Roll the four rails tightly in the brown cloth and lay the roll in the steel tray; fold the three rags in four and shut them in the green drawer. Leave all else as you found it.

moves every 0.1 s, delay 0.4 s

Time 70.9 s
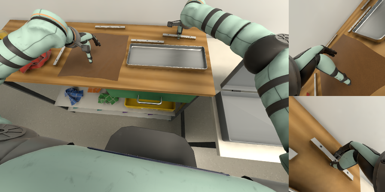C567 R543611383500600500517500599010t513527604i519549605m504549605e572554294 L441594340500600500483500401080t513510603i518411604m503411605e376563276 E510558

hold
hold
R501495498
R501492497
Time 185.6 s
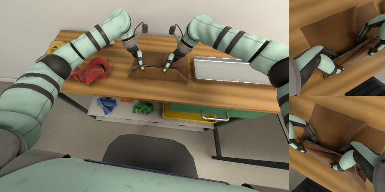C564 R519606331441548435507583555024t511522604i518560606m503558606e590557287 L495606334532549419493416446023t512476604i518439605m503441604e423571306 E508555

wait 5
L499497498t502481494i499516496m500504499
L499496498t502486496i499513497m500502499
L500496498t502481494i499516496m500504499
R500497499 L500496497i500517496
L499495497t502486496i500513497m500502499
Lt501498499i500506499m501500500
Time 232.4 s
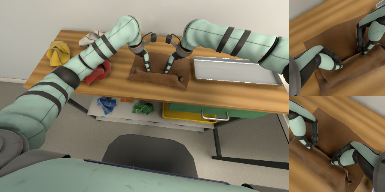C564 R522609332459575448510560579000t513533606i518542605m503540606e594552286 L501609335527575439490440421000t512467605i518455606m503456606e426581303 E508555

Lt502487496m501507498
Li499508497
Lt502487496
hold
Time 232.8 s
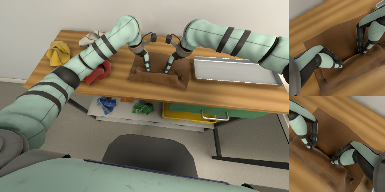C564 R522609332459575448510560579000t513534605i518542605m504539606e594552286 L501609335527575439490440421000t512467606i519457606m503458606e426581303 E508555

hold
hold
hold
hold
hold
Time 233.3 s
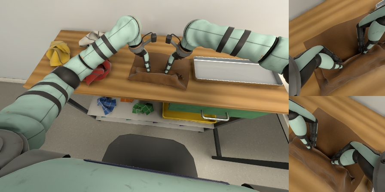C564 R522609332459575448510560579000t512534605i517541605m504539606e594552286 L501609335527575439490440421000t511467606i518458605m504459606e426581303 E508555

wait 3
Lt502486496
hold
hold
Li498508497
Lt502485496
hold
hold
Lt502485495i499509496m500506497
Lt502484495
Lt502485495
Lt502488497i498508497m501505498
hold
hold
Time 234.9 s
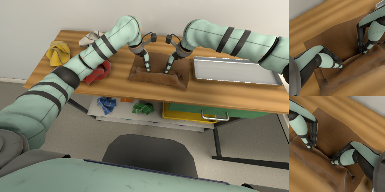C564 R522609332459575448510560579000t512534605i517541605m504539606e594552286 L501609335527575439490440421000t511466606i519457606m503459606e426581303 E508555

L500498498
R500495497499500500500 L500494497499500500500t502487496
R500491495 L500491496
R499489495499500500500t502517494 L499489495499500500500
R499488495498500500500t502518493 L499489495498500500500
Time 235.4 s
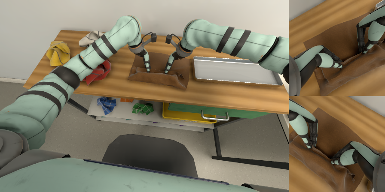C564 R522609332459575448510560579000t512534605i517541605m504539606e594552286 L501609335527575439490440421000t511466606i518457606m504459607e426581303 E508555

R499489495 L499489495
R499490495498500501500 L499489495498500500500
R499490493498500501500 L499489494498500501500i499509497
R500490490497500500500 L499490491497500501500t502486496
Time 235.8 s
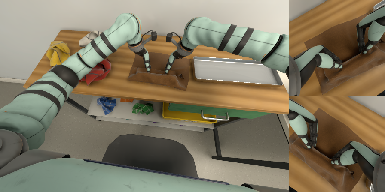C564 R522606331459574447510561578000t512534605i517541605m504539606e594550286 L501606334527574438490439422000t511466606i518457606m504459607e426579303 E508555

R499490489497500500500 L499490489497500500500m500505497
R499490489497500500500 L499490490497500500500m500505497
R498490489497500501500 L498490490497500500500t502485496i499509497
R498490490497500501500 L498490490497500501500e499497501
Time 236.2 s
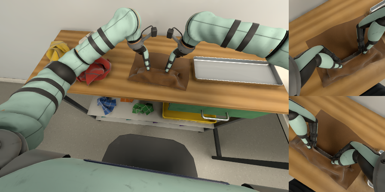C564 R522602329458572445510564576000t512534605i517541605m504539606e595548286 L501602332526572436490436424000t511466606i518458606m504459607e425576305 E508555

R499492489 L499493489t503484495
R499495488 L499495488i499510496m501506497
R499497487 L498496488
R499497487 L498496488t503484495
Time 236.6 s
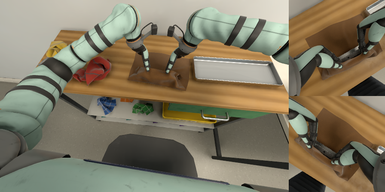C564 R521598324458570442510567573000t512534605i517541605m504539606e597545286 L500598328526570433490433426000t511467606i518458605m503460607e423573306 E508555

R498496488 L499496488
R498496489 L499496488t502483495i498511496
R499497492
Lt502482494
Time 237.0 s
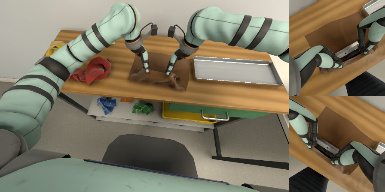C564 R521596319458569441509568572000t512534605i517541605m504539606e599543284 L499596322526569432491432427000t512466606i519458606m503460607e420572305 E508555

L500499499
Lt502481494i496510496
hold
Lt503481494
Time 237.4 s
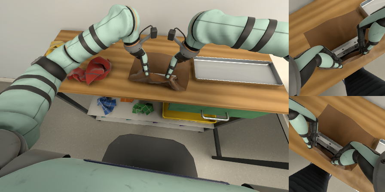C564 R520596315457569441509568572000t512534605i517541605m504539606e600543283 L499595319526569432491432427000t511466606i520459605m503460607e419572305 E508555

Li498511495m501507496
Lt504481494
Lt504480494i500512495
hold
Li500513495
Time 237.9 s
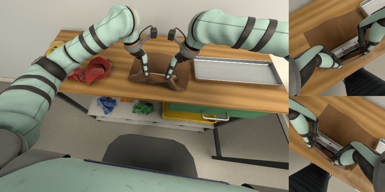C564 R520596315458568441509568572000t512534605i517541605m504539606e600543283 L499596319526569432491432428000t510466606i518458605m503460607e419572305 E508555

R500498502 L500498502i495511495
R501498509499500500500 L501497508499500500500
R502497515498500500500 L501497514498500500500t503480493
R503497517498500500500 L502498516498500500500
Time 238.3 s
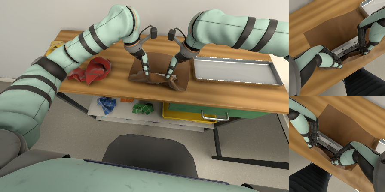C564 R520596315458568441509568572000t512534605i517541605m504539606e600543283 L499596319526569432491432428000t512466606i521459605m504460607e419572305 E508555

R503498516498500500500 L502499515498500500500t503479493e512501503
R502501513498500500500 L502502513498500500500
R502504511 L501504511499500500500
R501506510499500500500 L501505509499500500500
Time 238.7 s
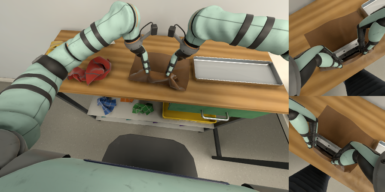C564 R521595319458567439509570571000t512534605i517541605m504539606e598543285 L500595323526567431491430429000t511466606i522461605m504460606e421571306 E508555

R501506510499500500500 L501505509
R501505510499500500500 L501506510499500500500
R501506509 L501506509
R501508508 L501507507
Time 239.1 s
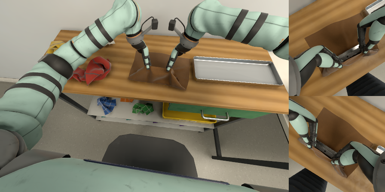C564 R522596326458565437509572569000t512534605i517541605m504539606e595544287 L500596329525565428491428431000t511466606i522461605m504460606e425571307 E508555

R501508506 L501508505
R501508505 L500508505
R501508504 L500508505
R501509504 L501508505
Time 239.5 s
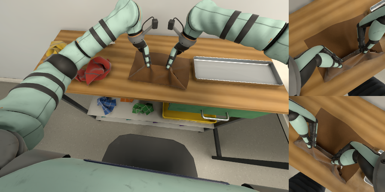C564 R523599330458564436509573567000t512534605i517541605m504539606e591546288 L501599334525563427491426433000t511465606i522461605m504460606e428572307 E508555

R501508504 L501507504
R500506503 L500506502
R500505501501500500500 L500505501502500500500
R500505500502500500500 L500504500
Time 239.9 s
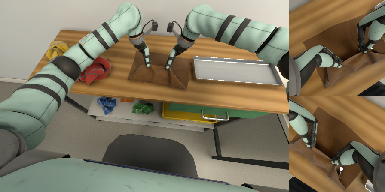C564 R523604333458564436509573567000t512534605i517541605m504539606e589549289 L501604336525564427491427433000t511465605i521461604m504459607e430573307 E508555

R500504499502500500500 L500504499502500500500
R500504499502501500500 L500504500502499500500e504507497
R500504500 L500503500
R500502499501500500500 L499501499501500500500
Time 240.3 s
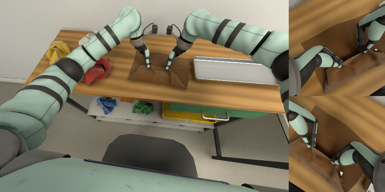C564 R523607335458564436509573568000t512534605i517541605m504539606e588552290 L502607338525564428491427432000t510465605i521461604m504459607e431575306 E508555

hold
R500498499
L500499499
hold
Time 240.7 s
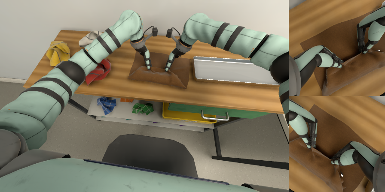C564 R523610336457566438509571569000t512534605i517541605m504539606e588553289 L502610339526566429491429430000t510465605i521461604m504459607e432577305 E508555

hold
hold
hold
hold
hold
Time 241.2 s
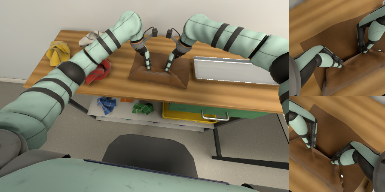C564 R523610336457566438509571570000t512534605i517541605m504539606e588553289 L502610339526566430491429430000t510465605i521461604m504459607e432578305 E508555

hold
hold
R500498499 L500497499
R500497499t501514495i500492497m500496498 Lt503484495i496507497m500507496
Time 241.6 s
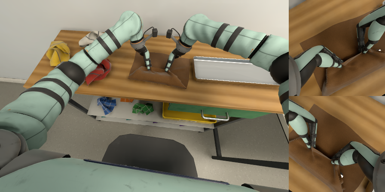C564 R523610336457566438509571570000t512534605i517541605m504539606e588553289 L502610339526566430491429430000t510465605i521462604m504459607e432578305 E508555

R500497498t501504498i501501500m500504499 L499497499t502496499i496499500m500500498
R500497498t500502499 L499497498i497497501m500501498
R500497498t500496499i500507500m500510500 L500497498t503504499i498493501m501495499
R501496499t500501499i500505500m500504500 L500496499t504500499i499496501m501501499
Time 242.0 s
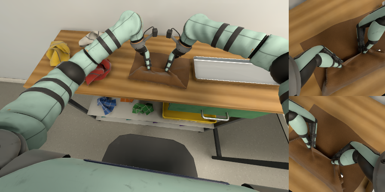C564 R523610336457566438509571570000t512534605i517541605m504539606e588553289 L502610339526566430491429430000t510465605i521461604m503459607e432578305 E508555

R503493504504499498500t501496499i500510498m500507500 L499493504504501500500t504503498i499493499m501496498
R506490508507499497500t500498500i500504500m500502500 L498490509508501500500t503500498i499495499m500499499
R507488509508499497500t500493500i500507500m500506500 L497488511509501501500t503505498i499487498m500493500
R507488509509497497500t500496500i500502501m500503500 L498488511509502501500t500503500i500494500m499497501
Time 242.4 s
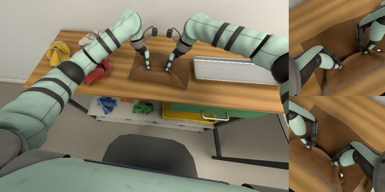C564 R523609335457566438509571570000t512532605i518544606m504546605e589553289 L502609339526566430491429430000t511467605i518458606m503456606e432577305 E508555

R508491506511493497500t500493500i500506500m500507500 L497491509511507500500t499508501i501493501m500492501
R509494503513490497500t500497500i500502500m500502500 L496494507513511500500m500494500
R509495502513488497500t500496500i500504500m500504500 L496494507514512500500t499507501i501496501m500493500
R509494502513487497500 L496494507514512500500t499503500i500499500m500497500
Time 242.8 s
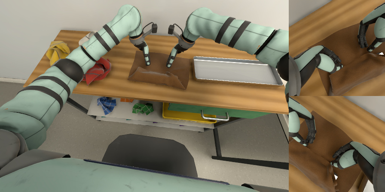C564 R526605340462575446510562578011t512527604i518552605m504551605e590549289 L501605344524575438490438422008t514470603i517448604m504451605e431575306 E508555

R509494502513487497500t500497500i500503500m500503500 L495495506513513500500t500503500i500498500m500497500
R510495502513487496500m500502500 L495495506513513500500t500502500
R510495502513487496500t500498500 L495494507514512500500t500502500i500498500m500498500
R509494502513487497500t500498500i500501500m500501500 L495494507514513500500t500502500i500498500m500498500
